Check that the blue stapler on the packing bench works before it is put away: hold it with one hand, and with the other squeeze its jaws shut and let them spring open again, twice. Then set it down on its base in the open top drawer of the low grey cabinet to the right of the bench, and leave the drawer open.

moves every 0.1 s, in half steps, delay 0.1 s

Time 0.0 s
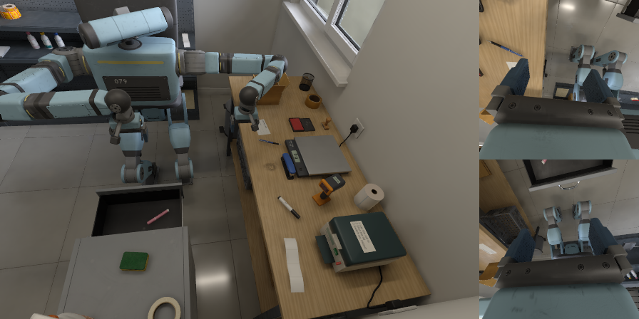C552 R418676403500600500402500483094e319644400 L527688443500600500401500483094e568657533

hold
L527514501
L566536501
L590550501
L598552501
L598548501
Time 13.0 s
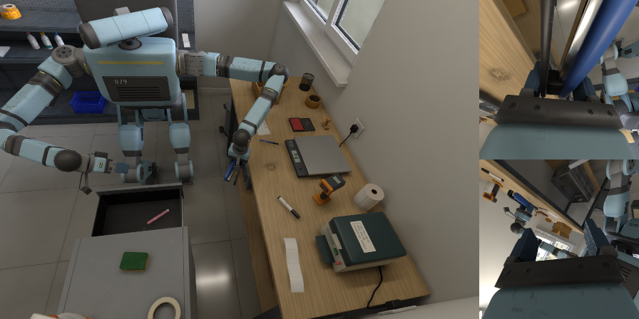C552 R407700385570562536429555545080e286689408 L522725419500600500405500533050e566655508

R490518485528516488500 L405494454498532501500e471482413
R490518485528518488500 L407494453498532501500e467482413
R489518484526516489500 L408494454498532501500e464488416
R490518482528516488500 L406494455498534501500e459490416
R491518484528516488500 L407494453498534501500e451488415
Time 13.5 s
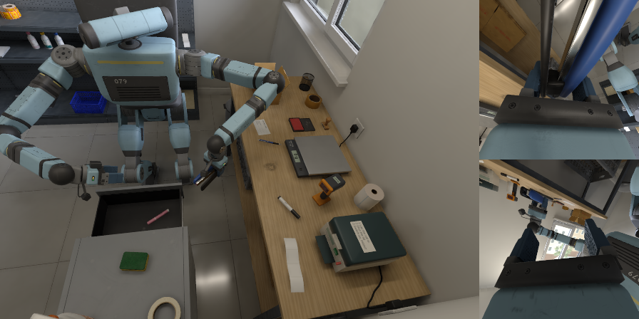C552 R405705380582543538444547568080e282698413 L496724406500600500420500560050e558651483

R489518484528516488500 L407492453498532501500
R489518484528516488500 L407492453500532500500
R489516484526516489500 L405492454500532500500
R489518484528516491500 L406494455498532501500e433496424
R490518482529516490500 L408494454498532501500e433494432
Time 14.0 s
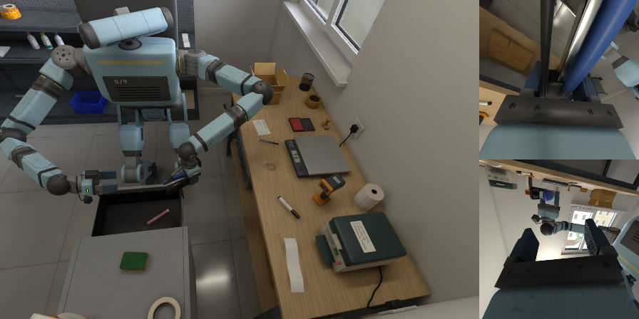C552 R402710376591524533460531586080e279708418 L470723393501600501443500582050e542650460

R490518482528516488500 L407494453498532501500e431500436
R490520482528516488500 L407494453498534501500e424506436
R489518481528516488500 L408494454498534501500e423506441
R489518484528516488500 L408494454498532501500e422504447
R489516484525516490500 L413494458498530501500
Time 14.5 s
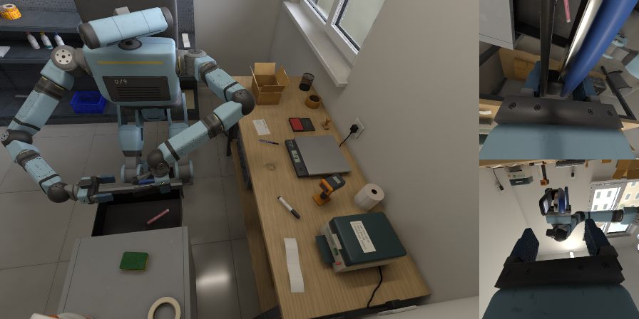C552 R399715370597506523477509597080e278716424 L444722380501600500472500596050e522650442

R493510490515510494500 L446494474500518500500
hold
L503498501499500503500
hold
hold
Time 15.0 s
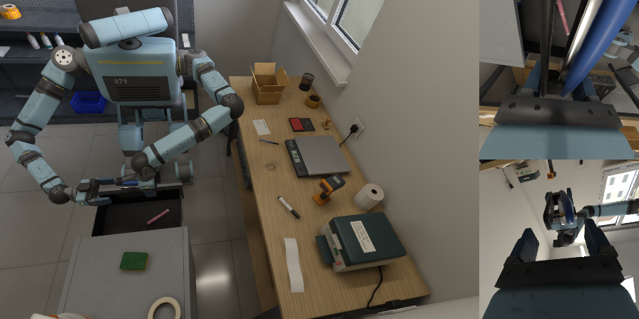C552 R398717369598500517483500598080e277720427 L435721375500600500483500598050e511651435

L499498498
R500500500478500496500 L500498500
R501500502436500488500
R501502502408500483500e516530513
R500500500400500482500
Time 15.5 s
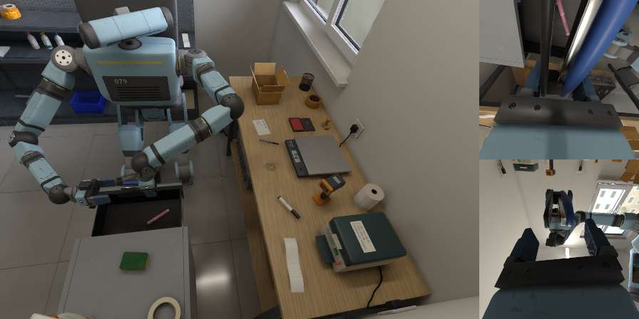C552 R398717369598500517484541590080e279724429 L434721375500600500482500598050e511652435

R500500500398500483500
R500500500398500483500
R500500500400500482500
R500500500400500482500e522526514
R522500500422500486495
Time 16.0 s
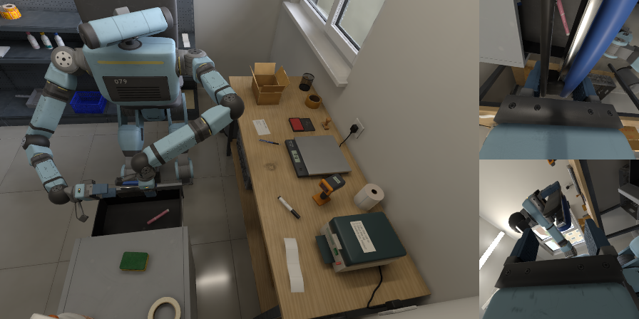C552 R398717369598500517496597526080e284732433 L434721375500600500482500598050e511652435

R558498499464500493500
R577496498492500498488
R568496497
R548500499501500502476
R530498498
